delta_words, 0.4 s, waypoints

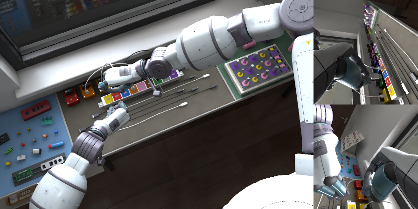R -177 1052 472, -37 93 -2, -93 -37 -1, 0, tips 24 50 134, 28 66 136, 9 56 79. L -173 1130 428, -24 67 70, -89 13 -43, 0, tips 22 -48 154, 25 -69 155, 9 -54 88. Base. Camera 1299, 0 93 37, 100 0 0

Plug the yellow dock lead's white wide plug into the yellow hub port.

R left 17 down 19 away 29 ccw 5 tipleft 2t501511494i502489494m500500500 L left 15 down 12 away 24 tipaway 1 ccw 1 open 1t500494498i501505498m500500498 B500500500
